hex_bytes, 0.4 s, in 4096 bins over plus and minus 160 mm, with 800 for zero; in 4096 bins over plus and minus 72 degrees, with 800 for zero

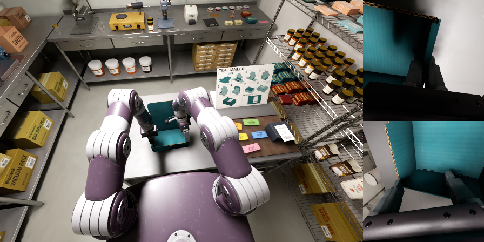R 24 827 446, 17 93 -34, -30 37 88, 82. L -190 854 435, 0 100 0, -99 0 -16, 13. Base. Head -8 56. Camera 901, 0 83 56, 100 0 0

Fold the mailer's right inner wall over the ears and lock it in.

7F580380D7FE80982725C800800800800800800FF5800800800800800
